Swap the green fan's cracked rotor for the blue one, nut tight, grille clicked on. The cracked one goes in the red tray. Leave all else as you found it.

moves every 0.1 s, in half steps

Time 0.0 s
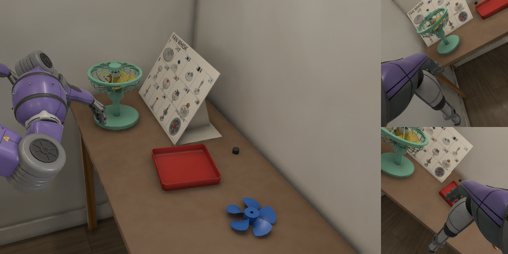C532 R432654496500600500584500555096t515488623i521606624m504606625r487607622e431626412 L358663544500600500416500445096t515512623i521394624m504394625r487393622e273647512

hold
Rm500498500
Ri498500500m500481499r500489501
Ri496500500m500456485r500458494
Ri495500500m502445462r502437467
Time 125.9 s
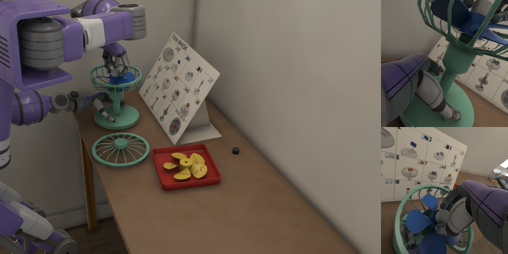C532 R445654584500600500597500476037t514520624i523572625m505573625r490542558e464592534 L445694583586549490478519404096t518506623i521394624m504394625r488393621e341662520

R500500500500394500500m501502500r500500506e557464462
R500500500500388500500t501500500r500499505
R500500500498388500500r500499505
R500502500498390500500r500499503 Lr498503502
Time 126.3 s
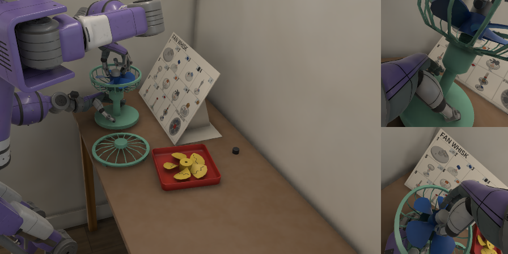C532 R444654585500600500583500555040t515519624i523574625m506574625r490541565e476585525 L445694583586549490478519404096t518506623i521394624m504394625r488393621e341662520

R500500500500388502500 Lt492501499
R500500500500390502500e561480424
R500500500500390500500r500500501 Lr497503501
R500500500498390502500e534472443
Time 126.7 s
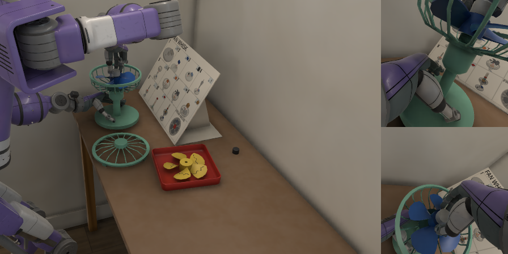C532 R444654584501600499515501599039t515520624i523574625m506574625r490541566e489581510 L445694583586549490478519404096t518506623i521394624m504394625r488393622e341662520

R502500502500406502500 Lr497503500
R505498503500430502500
R502502502498444502500e494466501
R501500504500448502500
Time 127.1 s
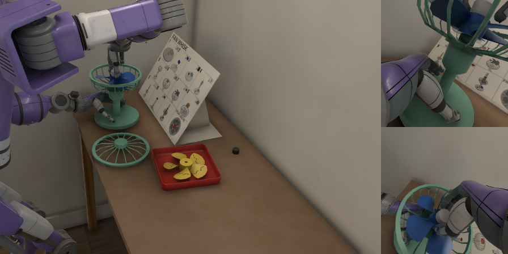C532 R444654584500600499463501593039t515520624i523574625m506574625r490541566e491574505 L445694583586549490478519404096t518507623i521394624m504394625r487393622e341662520

R501500504502446500500e503512497 Lr498502501
R503500503500444500500e514558489
R502500502500442500500e512586491
R500500500500442500500e503586497
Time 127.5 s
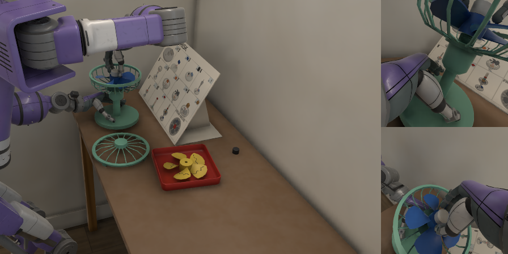C532 R444654584500600500429501571039t515520624i523574625m506574625r490541566e492583505 L445694583586549490478519404096t518507623i521394624m504394625r487393622e341662520

R500502500500428500500e487588515
R502502500500404500500
R502502500500392500500
R500500502500388500500
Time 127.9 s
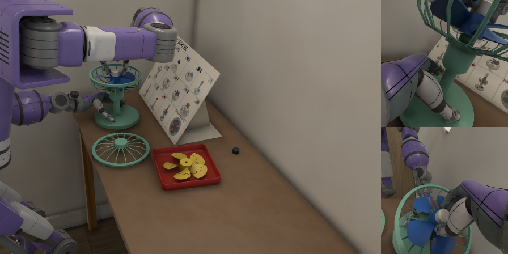C532 R445654584500600500400500509039t515520624i523574625m506574625r490541566e486597513 L445694583586549490478519404096t518507623i521394624m504394625r487393622e341662520

R498500502500386498500 Lr498502500
R500500502500386498500e408486591
R502500500500386498500
R502500502501390496500
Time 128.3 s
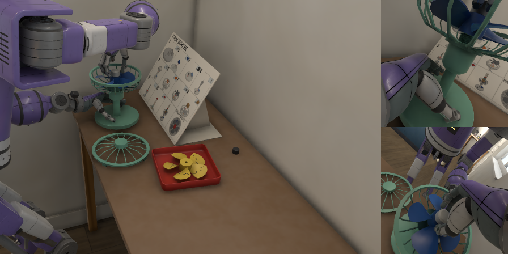C532 R444654584498600500427499431039t515520624i523574625m506574625r490541566e468597531 L445694583586549490478519404096t518507623i521394624m504394625r488393621e341662520

R500500502499418496500
R502498502499466496500
hold
hold
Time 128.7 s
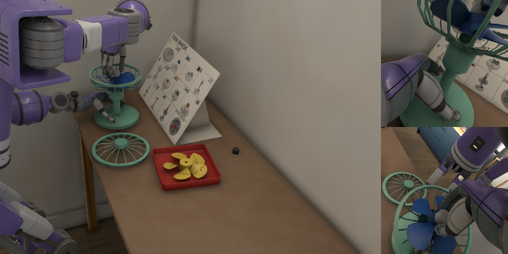C532 R445654584499600500447499415039t515520624i523574625m506574625r490541566e459596536 L445694583586549490478519404096t518507623i521394624m504394625r487393621e341662520

hold
hold
hold
hold
Lr497502501
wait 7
Lr498501501
Rt500504500i500497500m500496500
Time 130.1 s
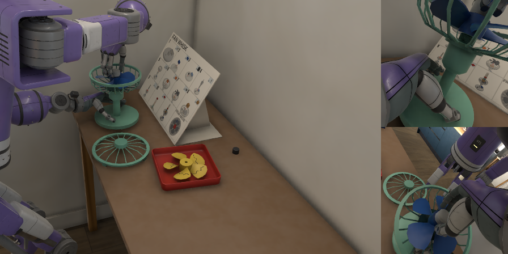C532 R445654584500600500447500415039t515520624i523574625m506574625r490541566e459596536 L445694583586549490478519404096t518506623i521394624m504394625r487393622e341662520

R500502502t500505500i500491500m500495500
Ri500496500
R500502502500502500500t500504500i500496500m500495500
Rt500504500i500497500m500495500
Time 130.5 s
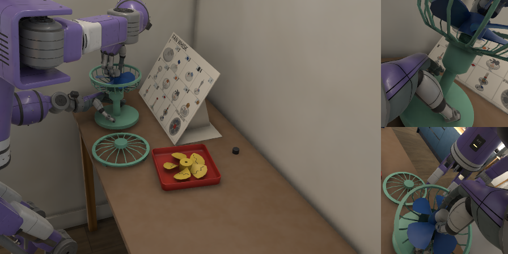C532 R445654584500600500446500416028t515525624i523568625m506568625r490541566e459596537 L445694583586549490478519404096t518506623i521394624m504394625r488393622e341662520

R502500500500502500500
Rt501512497i499495499m500495498r500500499
R500500502500502500500t503530489i498487496m499487494r500500497 Lr498502500
R500502502500516500500t505542480i498480492m499481490
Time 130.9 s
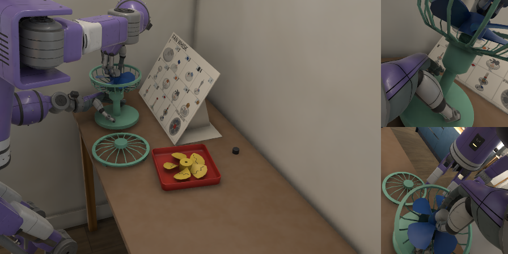C532 R445654584500600500444500417024t515528624i523566625m506566625r490541564e459596536 L445694583586549490478519404096t518506623i521394624m504394625r488393622e341662520

R500502500500554500500t505539482i498481493m499482491r500500497e545500473
R500500500500590500500t504538483i497481493m499481492r500500497
R500500500500610500500t504536485i497482494m499482493
R500500500500616500500t503531488i497485495m500485494r500500497e597510414
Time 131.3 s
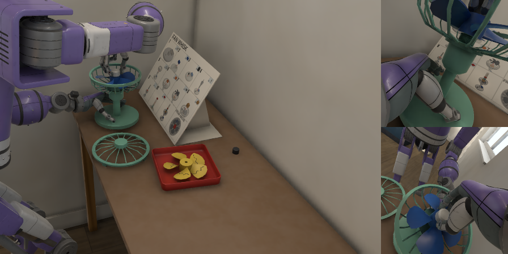C532 R445654584501600500405501470023t515528624i524565625m506566625r490541561e473597527 L445694583586549490478519404096t518506623i521394624m504394625r488393621e341662520

R500502500500614500500t503526491i498488497m500488496
R500502500500612502500t502520494i498491498m500490497r500501497e574494411
R500500502502606502500t501516495i499492498m500492497r500501497
R500500502502600502500t501512497i499494498m500494498e545460438
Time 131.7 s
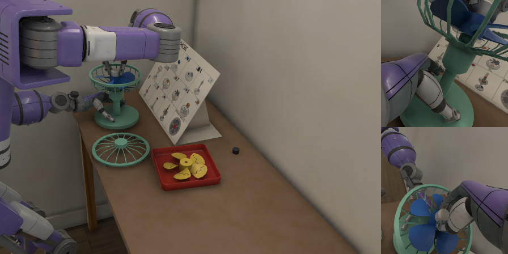C532 R445654584501600499412501548024t515527624i524566625m506566625r490542557e489596509 L445694583586549490478519404096t518506623i521394624m504394625r488393621e341662520

R500500502500588502500t501510497i499495498m500495498r500501498
R500502502500572502500t501513497i499494499m500494498
R500502502500566502500t502519495i498491498m500491497e506446490
R500500500500566500500t503530490i498486496m499486495 Lr498503501
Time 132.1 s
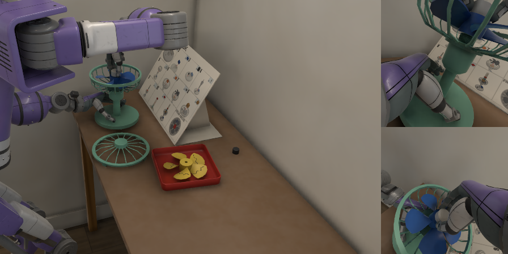C532 R445654584500600500450500586024t515527624i524566625m507566625r490542556e493585503 L445694583586549490478519404096t518506623i521394624m504394625r487393621e341662520

R500502500498566500500t503531488i498485495m499485494
R500502502500568500500t503528489i498486495m499486494r500501500
R500502502500570500500t503524492i498488496m500488495 Lt492501500
R500502502500584500500t503521493i498490497m500489496e485526526
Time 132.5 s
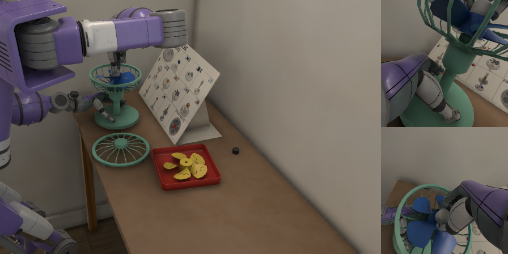C532 R444654584500600499498501600023t515528624i524566625m506566625r490543556e492584504 L445694583586549490478519404096t518506623i521394624m504394625r487393621e341662520

R501502504500602500500t502520494m500490496
R501502504500614500500t502517495i498492498m500492497e456528568
R503500503500618500500t502516495
R503500503500618498500t502516496i499493498m500493498e434528579
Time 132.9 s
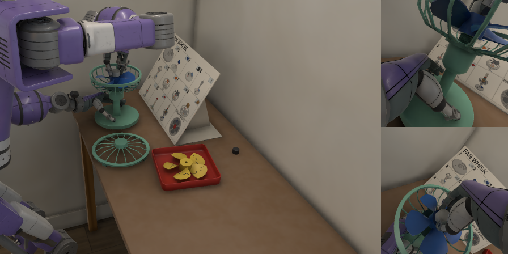C532 R445654584499600500573501568024t515526624i523565625m506565625r490543556e485590516 L445694583586549490478519404096t518506624i521394624m504394625r487393621e341662520

R502502502500616498500t502518495i499492498m500492497 Lr498503501
R502502500498616498500t503524492i499490497m500490496e425508568
R502500500498620500500t504525492e425492565
R500500502498616498500t504526492i498489497m500489496
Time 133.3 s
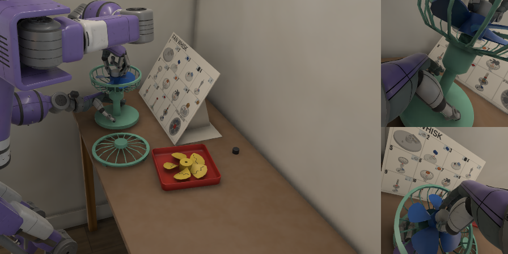C532 R445654584499600501600501501024t515526624i524565625m506565625r490543556e470592530 L445694583586549490478519404096t518506624i521394624m504394625r487393622e341662520

R502500500498614500500e436506541
R500500500498578500500
R500500500498534500500t503522493i498491497m499491496e480492513
Rt503518495i499492498m499492497
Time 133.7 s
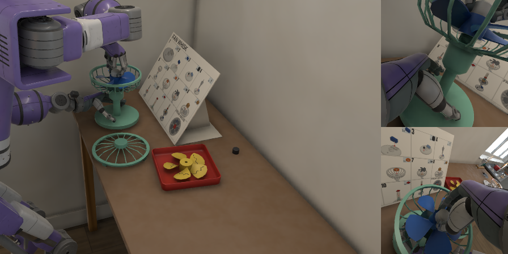C532 R445654584500600501585500447024t515527624i523565625m506565625r490543556e461593536 L445694583586549490478519404096t518506624i521394624m504394625r487393622e341662520

Rt503516496i499493498m500493498
R500500500500500500500t503515496i499494498
Rm500494498 Lt493502499
Rt502514496
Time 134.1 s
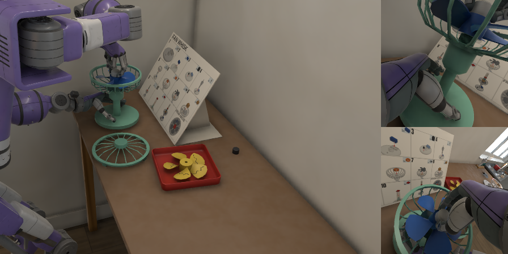C532 R445654584500600501585500447024t516527624i524566625m506566625r490543556e461593536 L445694583586549490478519404096t518506624i521394624m504394625r487393622e341662520

Rt502516496i499493498m500493497
Rt502519495i499491498m500491497
Rt503523493i498489497m500490496
Lr498502501
Rt502522493
Rt502520494i499490497
Rt501511497i499495498m500495498 Lt494502499
Rt501500500i499500500m500500501
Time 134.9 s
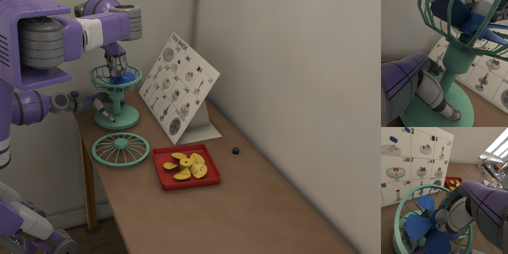C532 R445654584500600501585500447025t516526624i524566625m506566625r490543556e461593536 L445694583586549490478519404096t518506624i521394624m504394625r488393622e341662520

R502500502500498500500t500499500i500501500m500501500
Rt500499500i500502500m500502500
R500500502500492500500t500499500i500502500 Lr498502500
R500500500500482500500t500498500i500503500m500503500 Lt494502499
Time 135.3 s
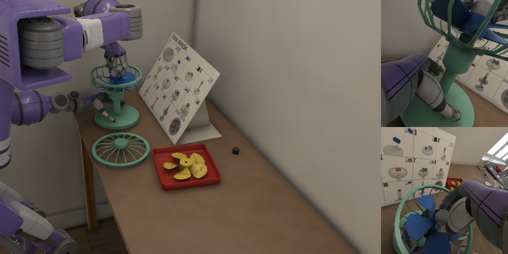C532 R445654584500600501587500451029t516524624i523568625m506568626r490543556e461593536 L445694583586549490478519404096t518506624i521394624m504394625r488393622e341662520

R500500500500456500500t500494500i500506500m500507500r500498504
R500500502500420500500t500495500r500499505e542490476
R500500502500396500500m500504500r500499505e555474465
R502502500500388500500r500499505
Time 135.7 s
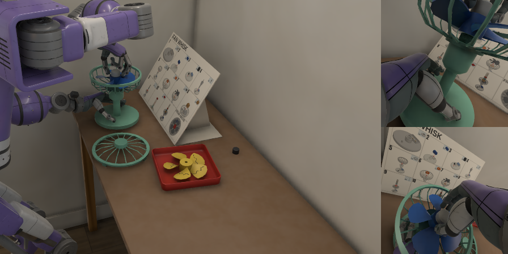C532 R445654585500600501599500510040t515519624i523574625m506575626r490542561e469589531 L445694583586549490478519404096t518506623i521394624m504394625r488393621e341662520

R500500500500388500500r500499505
R500500500498388500500r500499504
R500500500498390500500
R500500500500390502500e561478426
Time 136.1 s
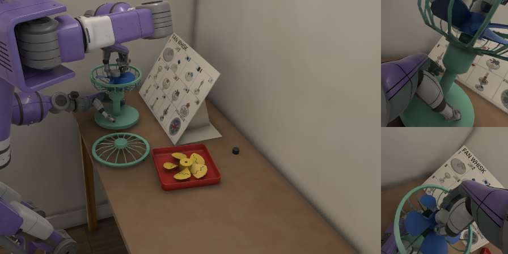C532 R444654584500600499559500581040t515519624i523574625m506575626r490541566e483584518 L445694583586549490478519404096t518506623i521394624m504394625r488393621e341662520

R500500500500390502500 Lr497501501
R500500500500388502500e539472438
R502500502500402502500
R503500503500426502500
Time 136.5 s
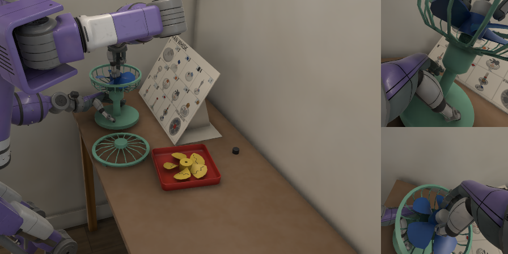C532 R444654584501600499493501600040t515519624i523574625m506575626r490541566e491578506 L445694583586549490478519404096t518506623i521394624m504394625r488393622e341662520

R502502502498440502500
R502500502500446502500
R503498503500446500500
R501500504500446500500e507542496
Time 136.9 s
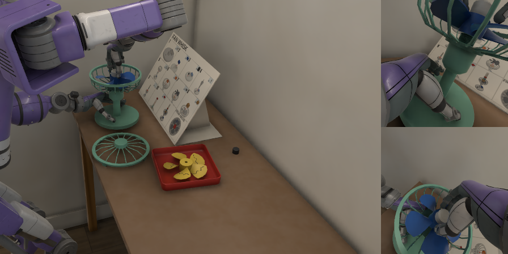C532 R444654584501600499448501585040t515519624i523574625m506575626r490541566e491574506 L445694583586549490478519404096t518506623i521394624m504394625r488393622e341662520

R501500504500444500500e512580491 Lt493501499
R502502500500444500500e507586494
R502500500500432500500e492586510
R500502500500410500500
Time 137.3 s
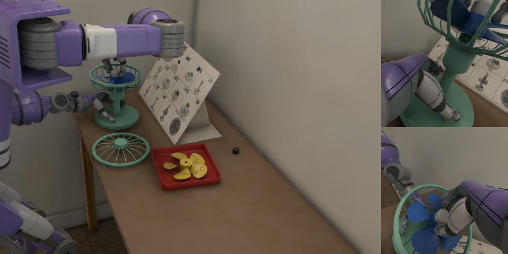C532 R445654584500600499414501552040t515519624i523574625m506575626r490541566e491591505 L445694583586549490478519404096t518506623i521394624m504394625r488393622e341662520

R500502500500394500500 Lr497502500
R500502500500388500500
R500502502500386500500
R500500502500388498500e410492590
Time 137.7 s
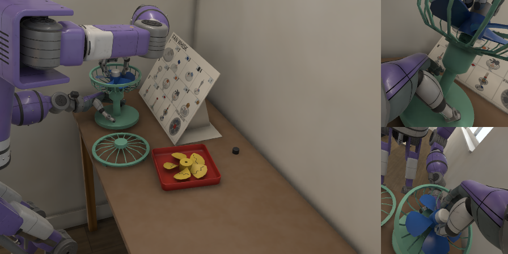C532 R444654584499600500404499473040t515519624i523574625m506575626r490541566e479598521 L445694583586549490478519404096t518506623i521394624m504394625r487393621e341662520

R500500502500388498500
R502500502501386496500
R502502500501408496500
R502498502499450496500
